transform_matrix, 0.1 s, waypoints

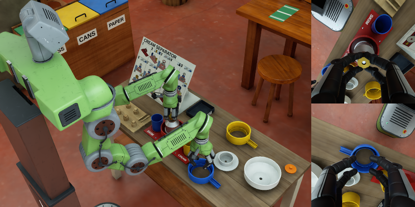R 453 -317 860, 0 0 -100, -39 92 0, 30, tips 19 -23 146, 18 23 147, -18 23 147, -18 -23 146. L 525 -58 918, 0 0 -100, 82 57 0, 0, tips 20 9 144, 18 -8 145, -18 -7 144, -18 11 145. Base. Camera -311 -1011 2174, 45 58 -68, 74 -66 -7
right matrix: -0.919 -0.393 0.000 0.453 -0.393 0.919 0.002 -0.317 -0.001 0.002 -1.000 0.860; gripper: 0.030; thumb: 0.019 -0.023 0.146; index: 0.018 0.023 0.147; middle: -0.018 0.023 0.147; ring: -0.018 -0.023 0.146
left matrix: -0.567 0.824 -0.002 0.525 0.824 0.567 0.000 -0.058 0.001 -0.002 -1.000 0.918; gripper: 0.000; thumb: 0.020 0.009 0.144; index: 0.018 -0.008 0.145; middle: -0.018 -0.007 0.144; ring: -0.018 0.011 0.145
base: 0.000 0.000 0.000

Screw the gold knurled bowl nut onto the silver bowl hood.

right matrix: -0.914 -0.406 -0.004 0.454 -0.406 0.914 0.005 -0.316 0.002 0.006 -1.000 0.860; middle: -0.018 0.022 0.146
left matrix: 0.157 0.988 -0.004 0.525 0.988 -0.157 0.002 -0.057 0.002 -0.005 -1.000 0.920; thumb: 0.018 -0.003 0.138; index: 0.018 0.012 0.134; middle: -0.018 0.011 0.134; ring: -0.018 -0.010 0.135
